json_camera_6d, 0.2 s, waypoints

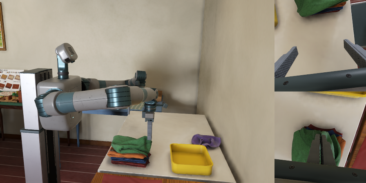R 71 267 1335, -1 97 22, -12 22 -97, 4. L 11 148 1564, -5 99 -12, -99 -4 11, 127. Base. Camera 1472, 2 -97 -22
{"right": {"position": [0.071, 0.267, 1.335], "rotation": [0.993, 0.037, -0.112, -0.117, 0.219, -0.969], "gripper": 0.004}, "left": {"position": [0.011, 0.148, 1.564], "rotation": [-0.104, -0.126, -0.987, -0.993, -0.040, 0.109], "gripper": 0.127}, "base": [0.000, 0.000, 0.000]}

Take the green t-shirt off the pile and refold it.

{"right": {"position": [0.059, 0.224, 1.330], "rotation": [0.993, 0.040, -0.111, -0.117, 0.219, -0.969], "gripper": 0.001}, "left": {"position": [0.011, 0.148, 1.564], "rotation": [-0.103, -0.126, -0.987, -0.993, -0.040, 0.109], "gripper": 0.127}, "base": [0.000, 0.000, 0.000]}
